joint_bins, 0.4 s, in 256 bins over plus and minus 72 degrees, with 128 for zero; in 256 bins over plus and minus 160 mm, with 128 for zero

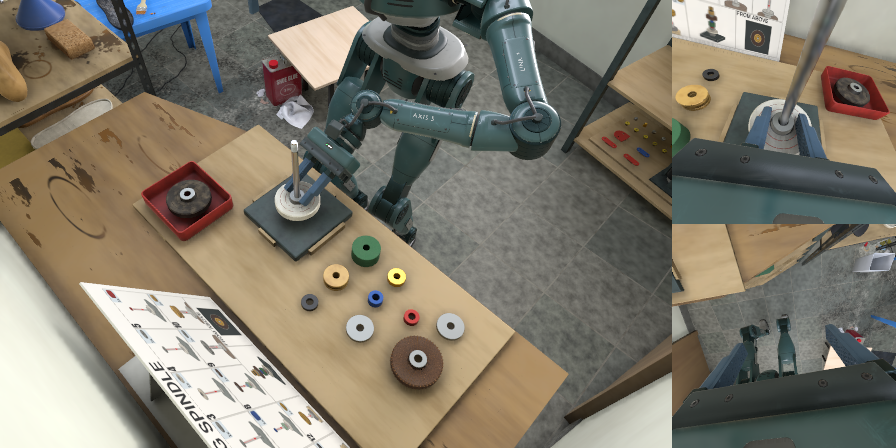R joints 122 51 -95 115 -64 99 -114, 369 -194 260, 0 0 -100, 0 -100 0, 110. L joints 66 49 -84 117 12 -64 -101, 560 165 86, 86 -9 -50, -10 -99 0, 35. Torso joints 390. Base. Camera 975 597 857, -44 -35 -83, -66 75 3

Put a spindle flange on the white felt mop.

128 128 128 128 128 128 128 255 128 131 128 133 128 126 128 120 128 128 128 128
